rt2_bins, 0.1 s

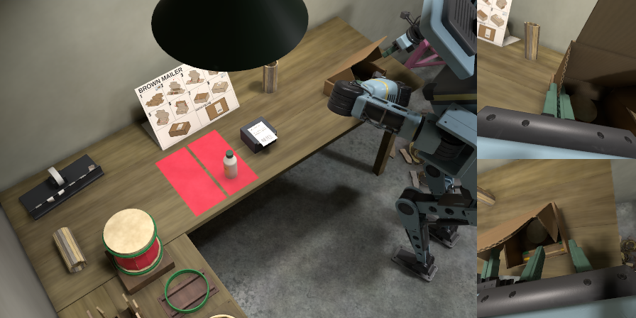R 486 -140 169, 53 11 -84, -7 -98 -17, 44. L 528 52 121, 95 0 -31, 0 -100 1, 2. Base. Camera -76 1363 1531, 40 -44 -81, -76 -65 -3

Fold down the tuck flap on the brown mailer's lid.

0 128 125 130 140 135 127 154 128 128 128 128 128 128 246 128 128 128
